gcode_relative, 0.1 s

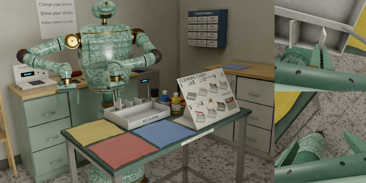R 273 -333 114, 16 -4 -99, -29 -96 0, 110. L 359 -40 116, 1 1 -100, 27 -96 -1, 4. Base. Camera 1879 -486 610, -90 35 -27, 37 93 -5

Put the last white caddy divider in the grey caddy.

T2 G91 G1 X0.3 Y0.0 Z-2.9 A0.0 B0.0 C0.0 S0.1
